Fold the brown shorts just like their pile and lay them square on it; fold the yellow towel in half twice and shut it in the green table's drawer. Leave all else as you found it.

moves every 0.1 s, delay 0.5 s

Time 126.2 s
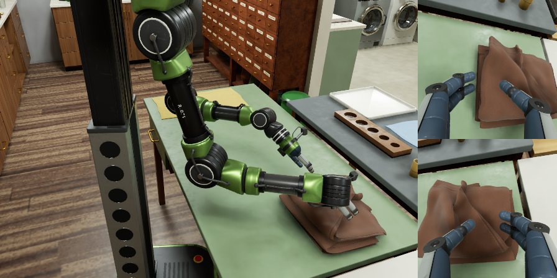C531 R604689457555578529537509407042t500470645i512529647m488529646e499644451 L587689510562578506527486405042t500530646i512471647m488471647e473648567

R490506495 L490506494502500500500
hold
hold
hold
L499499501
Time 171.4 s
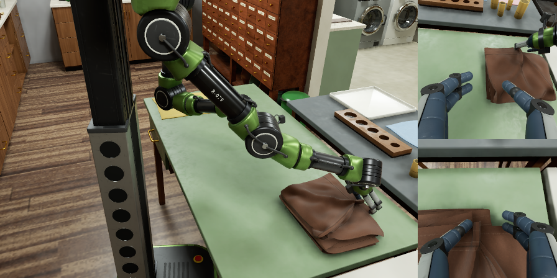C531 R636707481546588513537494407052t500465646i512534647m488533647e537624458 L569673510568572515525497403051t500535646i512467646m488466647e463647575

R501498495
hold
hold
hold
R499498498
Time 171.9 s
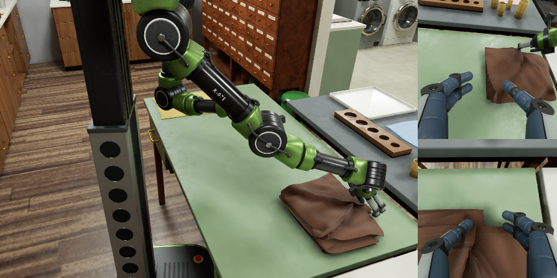C531 R638707477546588513537494407052t500465646i512534647m488533647e539622457 L569673510568572515525497403051t500535646i512467646m488466647e463647575

R500498496
R501496494
R501494494
R499489494
R498485494
R496480495
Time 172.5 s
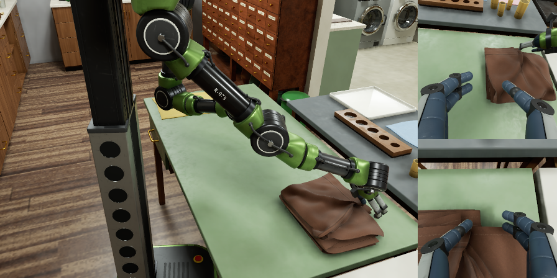C531 R638707476546588513537494407052t500465646i512534647m488533647e540621456 L569673510568572515525497403051t500535646i512467646m488466647e463647575

R495477496
R495478498
R495482499
R496488500
hold
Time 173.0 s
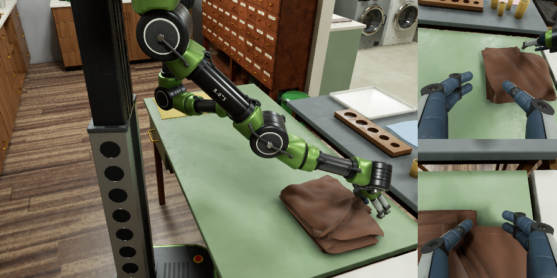C531 R639704473546588513537494407052t500465646i512534647m488533647e539622455 L569673510568572515525497403051t500535646i512467646m488466647e463647575

hold
hold
hold
R493497498i500499500 L499500499500499501500
R487495495 L500502498500498503500
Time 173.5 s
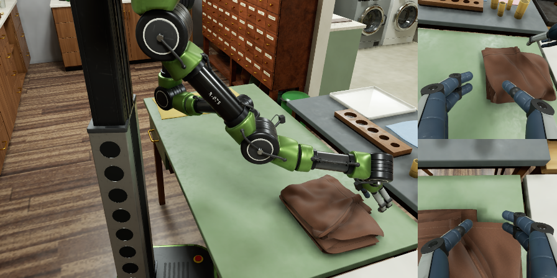C531 R637696472546588513537494407052t500465646i512534647m488533647e534627455 L569673510568572515525497403051t500535646i512467646m488466647e463647575

R477493491501500499500 L501504495500497505500
R470491489502501498500 L502506493500496506500
R464491487502501498500 L502508492501495507500
R463491486502501498500 L502510491501495508500
R462493486503501498500 L503511491501494508500
R463495486503501498500 L504512490500494508500
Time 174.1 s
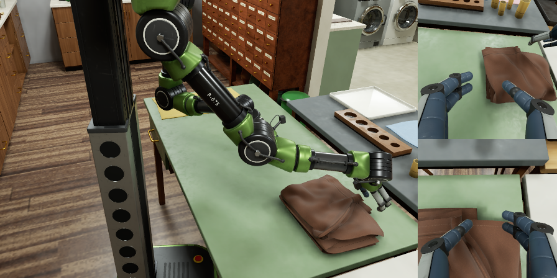C531 R635694471546588513537494407051t500465646i512533647m488533647e529630454 L569674509566573516527497404051t500535646i512467646m488466647e464648573

R463497486502501498500 L504514489500495507500
R463499486 L503515487500497505500
R463501486 L503518486
R462502486 L503519484
R463504486 L503522483
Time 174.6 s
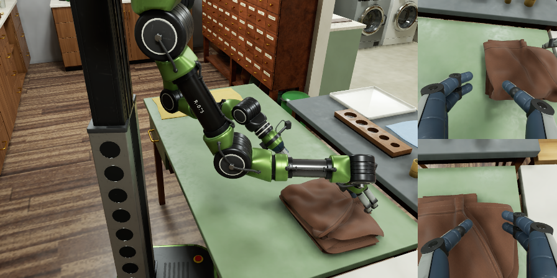C531 R621691466549586515536496407051t500465646i512533647m488533647e515639453 L570678506557579521533501406051t500535646i512467646m488466647e470648569

R463506486 L502524484
R465511487 L501528488
R468516489 L500529493
R477519493500500500500 L500525497
R486518496 L499518500
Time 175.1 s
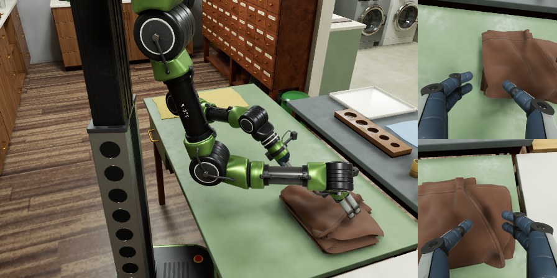C531 R606691459550585516535497406051t500465646i512533647m488533647e499644453 L572685500551583524537504407051t500535646i512467646m488466647e475647563

R493512499 L499509501
L499504501
hold
hold
hold
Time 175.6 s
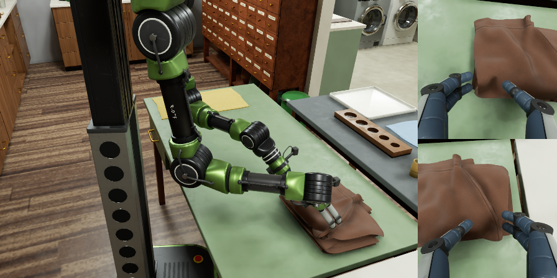C531 R591697454550585516535497406051t500465646i512533647m488533647e487647455 L573698495551583524537504407051t500535646i512467646m488466647e478647560

R499500500 L499500501
R500503500 L499503501
R500505500 L499505502
R500506500 L500506502
R499506500 L500506502
R499505500 L499507502
